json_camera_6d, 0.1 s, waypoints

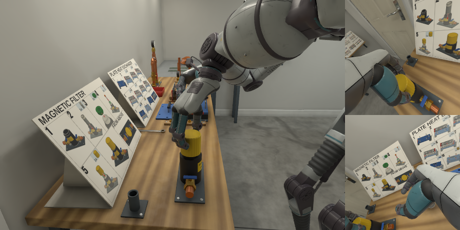R 59 -78 844, -23 79 -56, -90 4 43, 20, tips 21 30 153, 23 85 155, 9 54 93. L 46 62 630, 3 91 41, 62 -34 71, 50, tips 22 -22 153, 30 -91 154, 6 -93 154. Base. Camera 457, -3 -92 -39
{"right": {"position": [0.059, -0.078, 0.844], "rotation": [-0.365, -0.606, -0.706, -0.902, 0.045, 0.428], "gripper": 0.020, "thumb": [0.021, 0.030, 0.153], "index": [0.023, 0.085, 0.155], "middle": [0.009, 0.054, 0.093]}, "left": {"position": [0.046, 0.062, 0.630], "rotation": [-0.783, -0.233, 0.577, 0.622, -0.337, 0.707], "gripper": 0.050, "thumb": [0.022, -0.022, 0.153], "index": [0.030, -0.091, 0.154], "middle": [0.006, -0.093, 0.154]}, "base": [0.000, 0.000, 0.000]}

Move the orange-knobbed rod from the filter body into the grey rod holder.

{"right": {"position": [0.058, -0.078, 0.843], "rotation": [-0.364, -0.607, -0.706, -0.903, 0.045, 0.428], "gripper": 0.019, "thumb": [0.022, 0.031, 0.153], "index": [0.022, 0.085, 0.155], "middle": [0.008, 0.054, 0.093]}, "left": {"position": [0.045, 0.063, 0.626], "rotation": [-0.997, 0.059, -0.045, -0.064, -0.381, 0.922], "gripper": 0.034, "thumb": [0.021, -0.043, 0.149], "index": [0.029, -0.082, 0.152], "middle": [0.006, -0.087, 0.153]}, "base": [0.000, 0.000, 0.000]}
